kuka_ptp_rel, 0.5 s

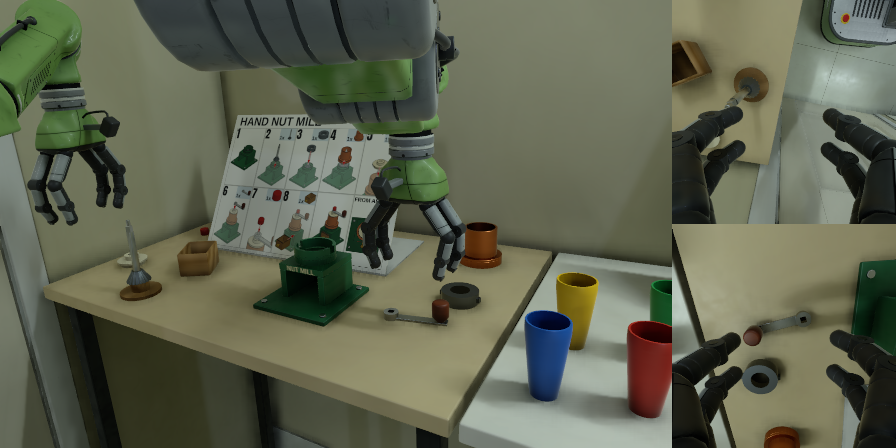R joints -13 12 51 29 143 113 75, 573 -80 889, -1 0 -100, 15 99 0, 81, tips 18 -47 147, 18 50 147, -18 50 147, -18 -50 147. L joints 30 -15 69 59 60 -148 34, 437 401 973, 0 0 -100, -100 -6 0, 72, tips 18 43 147, 18 -46 147, -18 -46 147, -18 46 147. Torso joints 789. Base. Camera -73 -294 1160, 85 44 -30, 44 -90 -6

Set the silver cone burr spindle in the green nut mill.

R: PTP_REL {A1 5.74, A2 19.60, A3 -20.35, A4 -7.97, A5 5.71, A6 -12.06, A7 2.72}
R: GRIP(63.6)
R: SET_thumb({thumb_x 0.0, thumb_y 5.7, thumb_z 0.0})
R: SET_index({index_x 0.0, index_y -6.3, index_z -0.1})
R: SET_middle({middle_x 0.0, middle_y -6.3, middle_z -0.1})
R: SET_ring({ring_x 0.0, ring_y 8.3, ring_z -0.1})
L: PTP_REL {A1 -2.34, A2 8.34, A3 -8.03, A4 -0.31, A5 0.04, A6 -0.13, A7 -22.68}
L: GRIP(54.8)
L: SET_thumb({thumb_x 0.0, thumb_y -8.4, thumb_z 0.0})
L: SET_index({index_x 0.0, index_y 6.4, index_z 0.0})
L: SET_middle({middle_x 0.0, middle_y 10.4, middle_z 0.0})
L: SET_ring({ring_x 0.0, ring_y -6.4, ring_z 0.0})
